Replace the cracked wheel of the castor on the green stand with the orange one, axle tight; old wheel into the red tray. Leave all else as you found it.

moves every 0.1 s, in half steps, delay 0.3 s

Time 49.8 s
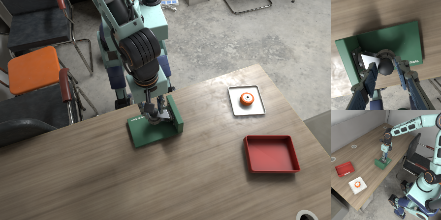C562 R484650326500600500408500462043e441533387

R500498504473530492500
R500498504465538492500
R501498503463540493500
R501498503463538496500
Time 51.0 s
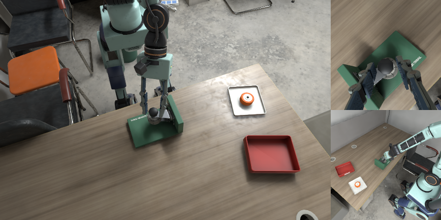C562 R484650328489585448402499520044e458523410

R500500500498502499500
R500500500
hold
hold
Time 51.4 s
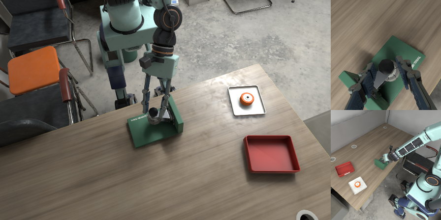C562 R485650328482580442405500530044e462524409

R499500502
R500502504500500500476
hold
hold
hold
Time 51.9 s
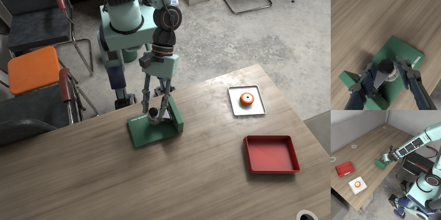C562 R485650329482580442405500530042e462524409

hold
hold
hold
R500494500
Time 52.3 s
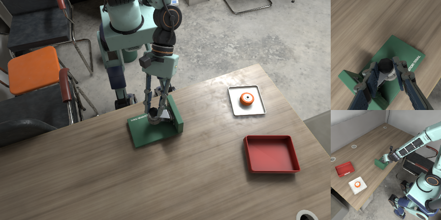C562 R485650329482580442405500530030e462524409

R499486502
R499476502
R500466500
R500460500
R500458500
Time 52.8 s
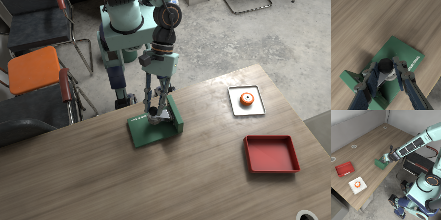C562 R484647329482580442405500530030e461523412

R502450492498508492500
R503444481496520482500
R504466459491540463500
R507496438486562442500
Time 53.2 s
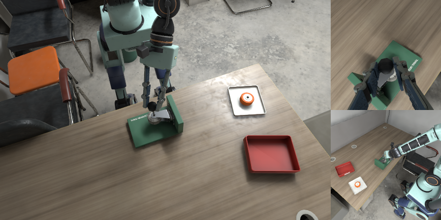C562 R485639329482580442405501531030e459522418

R508514427485574431500
R511514426487578427500
R510514428489576428500
R509518430491576429500
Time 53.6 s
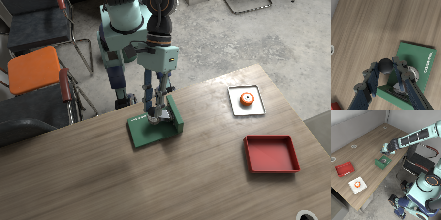C562 R486635316489581442435538566030e459522415

R508522431495578426500
R509526437496578427500
R506536447499578427500
R507548458502576426500
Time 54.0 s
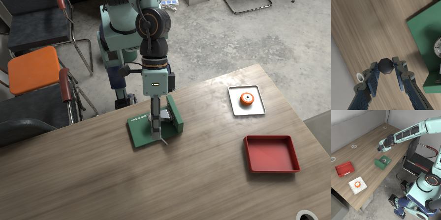C562 R489638301499581442508558581030e460526403

R505560471504574429500
R504568480507572433500
R503572486507560442500
R500572491505544457500
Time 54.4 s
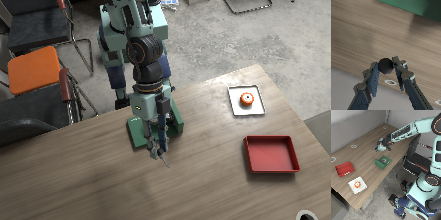C562 R490647292508581442570537561030e463529395

R499562497504526477500
R500546500502510492500
R502530501
R500522500
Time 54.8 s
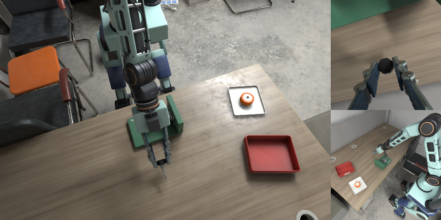C562 R490663289515580441596501526030e472538383

hold
R500504500
hold
hold
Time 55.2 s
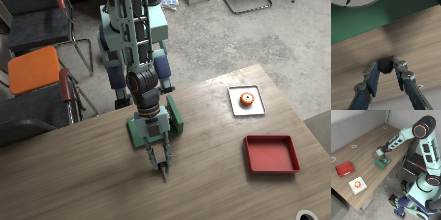C562 R490668289515580442597500525030e475541381

R502504501
R502506501
hold
hold
R499502502
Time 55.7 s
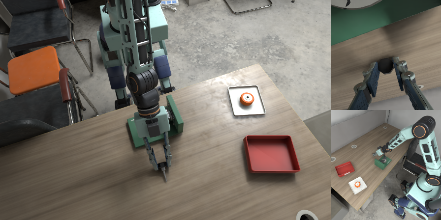C562 R490669289515579441597500525030e475541380

R499500502500500500519
hold
hold
R501498498
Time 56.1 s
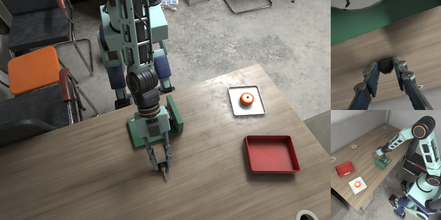C562 R490669289515579441597500525032e475541380

R500494500
R500474504
R498456508502498501518
R497454514505488503500
